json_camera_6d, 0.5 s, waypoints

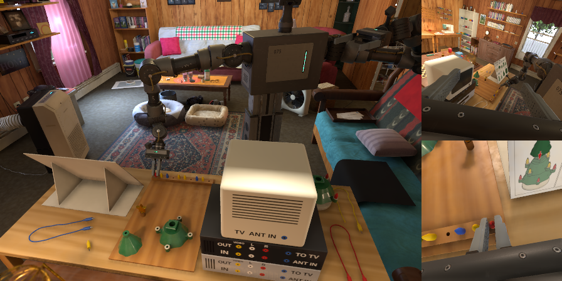R -274 164 1232, -8 99 -8, -99 -7 16, 12. L 499 -347 888, -94 30 -15, -29 -51 81, 110. Camera 1600, -3 -84 -54
{"right": {"position": [-0.274, 0.164, 1.232], "rotation": [-0.150, -0.096, -0.984, -0.985, -0.066, 0.157], "gripper": 0.012}, "left": {"position": [0.499, -0.347, 0.888], "rotation": [-0.165, -0.808, -0.566, -0.289, -0.509, 0.811], "gripper": 0.110}}

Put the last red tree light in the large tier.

{"right": {"position": [-0.274, 0.147, 1.221], "rotation": [-0.150, -0.096, -0.984, -0.985, -0.066, 0.157], "gripper": 0.008}, "left": {"position": [0.499, -0.347, 0.888], "rotation": [-0.165, -0.807, -0.566, -0.290, -0.509, 0.810], "gripper": 0.110}}
